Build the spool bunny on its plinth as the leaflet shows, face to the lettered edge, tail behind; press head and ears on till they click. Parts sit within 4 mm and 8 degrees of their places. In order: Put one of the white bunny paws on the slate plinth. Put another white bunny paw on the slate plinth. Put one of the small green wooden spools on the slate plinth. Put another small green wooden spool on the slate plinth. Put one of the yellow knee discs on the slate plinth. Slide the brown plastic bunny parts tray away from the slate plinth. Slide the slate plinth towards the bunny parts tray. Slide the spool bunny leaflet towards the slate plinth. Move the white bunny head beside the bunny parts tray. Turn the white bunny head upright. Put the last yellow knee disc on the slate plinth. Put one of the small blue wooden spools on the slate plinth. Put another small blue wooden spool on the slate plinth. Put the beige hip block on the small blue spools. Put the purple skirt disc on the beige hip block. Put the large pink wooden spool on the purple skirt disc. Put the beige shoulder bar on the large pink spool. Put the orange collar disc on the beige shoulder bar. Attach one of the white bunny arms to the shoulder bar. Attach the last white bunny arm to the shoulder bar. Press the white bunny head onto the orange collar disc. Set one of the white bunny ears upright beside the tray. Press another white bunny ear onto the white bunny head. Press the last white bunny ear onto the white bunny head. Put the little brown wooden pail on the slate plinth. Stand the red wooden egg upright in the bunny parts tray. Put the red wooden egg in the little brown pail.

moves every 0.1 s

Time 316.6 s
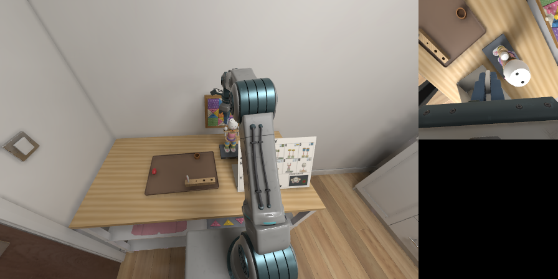C544 R524622416500600500543500590007e525543330

R512486515500480500500
R511486515500480500500
R512485515500480500500
R511486515500480500500
R512489514500481500500
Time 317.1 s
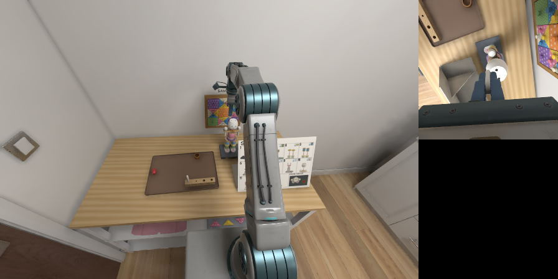C544 R529615423500600500513500599007e530548336

R510492512500483500500
R508499509500488500500
R504507506500493501500
R502509503500496500500
R501506501500498500500
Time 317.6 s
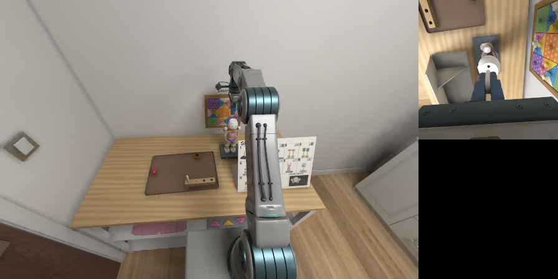C544 R532616427500600500493500600007e533552339

hold
R500501500
hold
hold
R500507500
R501513500
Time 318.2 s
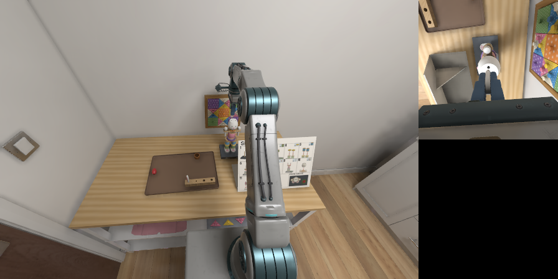C544 R532618427500600500493500600007e533552340

R501515500
R500511500
R500508500
R500507500
R500508500
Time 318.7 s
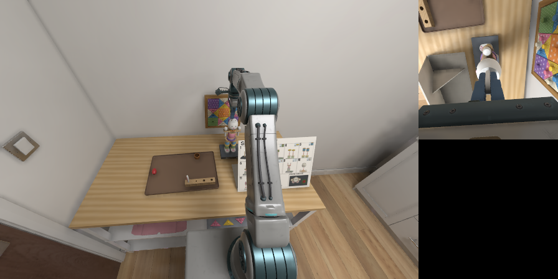C544 R533623427500600500493500600007e533553340

R500508499
R500508499
R500509499
R501509500
hold
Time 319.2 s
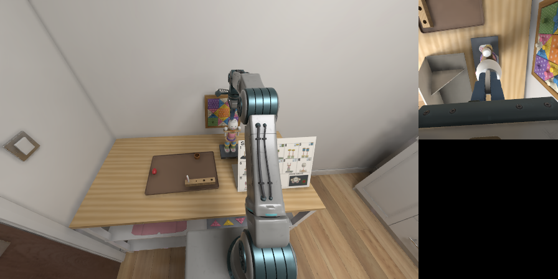C544 R532624427500600501493499600007e533553341

hold
R501505500
R501502500
R501499500
R501496500
hold
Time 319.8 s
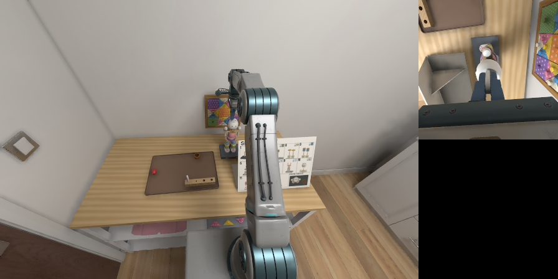C544 R533624427500600500493500600007e533553340

R500496500
hold
hold
hold
R500502500
R500503500500500500510
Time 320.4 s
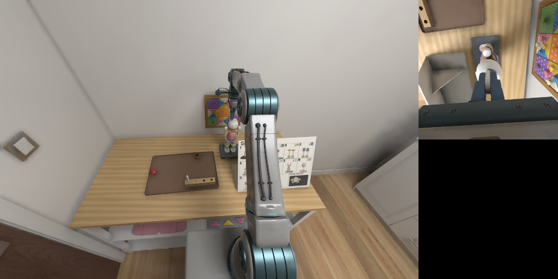C544 R532624427500600500493500600007e533553340

R500503499
hold
hold
hold
hold
R500491500
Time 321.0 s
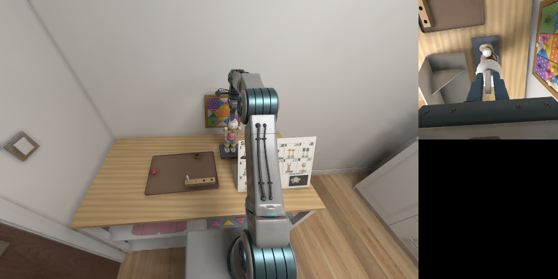C544 R532624427500600500493500600017e533553340

R500481501
R501469501
R499464499
R493461492500503499500
R484466484500507499500
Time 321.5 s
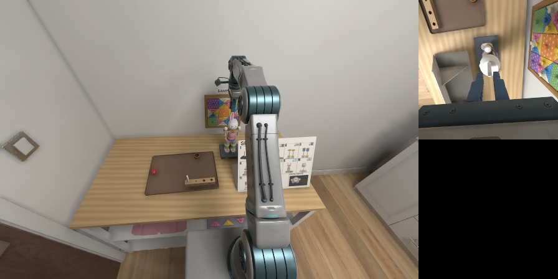C544 R531608425500600500496500600017e533551338

R475487474500512498500e481476476
R470513468500515497505
R466530465499516497500
R467533465499516497500
R468533465499515497500
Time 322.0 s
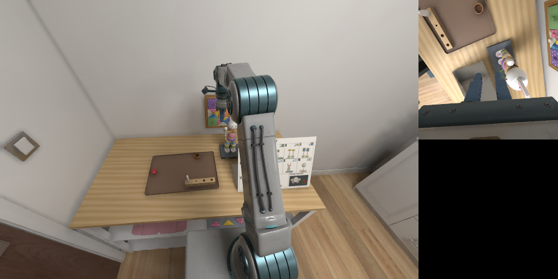C544 R516617409505600499521500598022e523540326

R467533464499515497500
R467533464499515497500
R467533465499515497500
R468533465499515498500
R467533465499516498500
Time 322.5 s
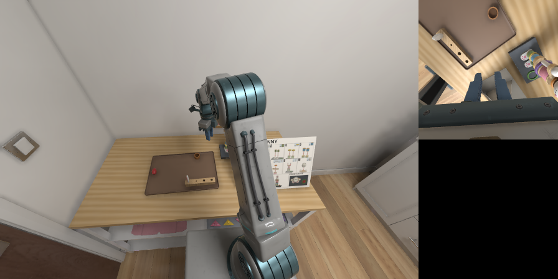C544 R501632393508600496544500590022e514537319

R468532465499516498500
R467533465499515498500
R467533465498515498500
R467533465498516498500
R467533465498516498500
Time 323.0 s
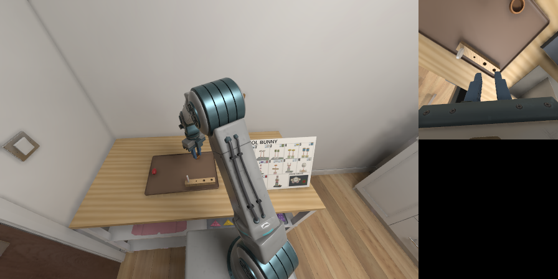C544 R483651374510599491569500573022e503539316

R467533465498515498500
R469532467498514498500
R474530472499512499500
R484526482499508499500
R492520491499504500500
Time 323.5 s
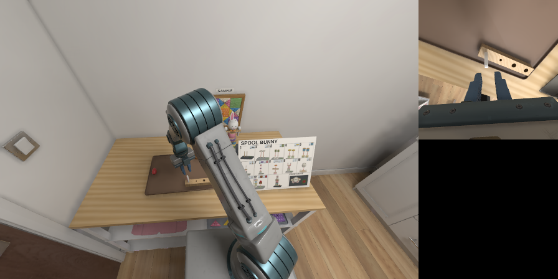C544 R470665361511598486582499558022e492544316

R497514498
R499508499
hold
hold
hold
R501507500500501500500
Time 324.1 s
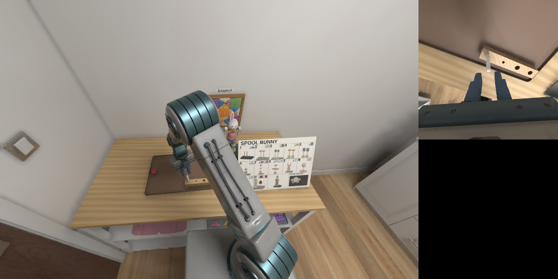C544 R470668360510598486582500557022e491546317

R501514500
R501520500500501500500
R501521500
R501522500
R500522500
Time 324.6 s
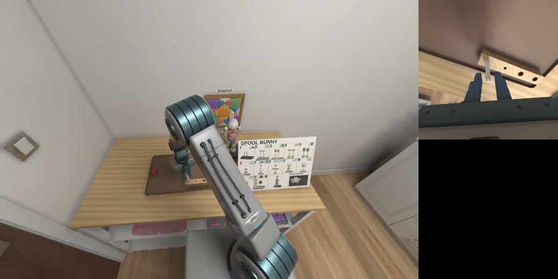C544 R470677360510598485583500556022e488551321

R500519500
R500514499
R500507500
hold
R500500500
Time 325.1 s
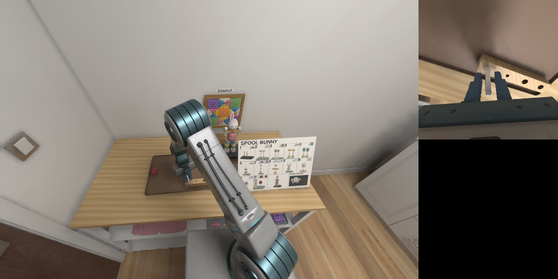C544 R470684360510598485583500556022e487555324

R500500500500500500478
hold
hold
hold
hold
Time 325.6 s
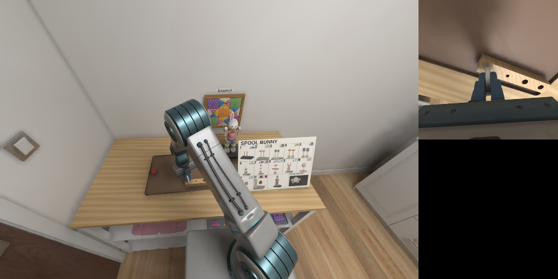C544 R470684361510598485583500556007e487555324

hold
R500491500
R501480500e503488489
R504467504500498500500
R509460509500496500500
R519458519500492500500
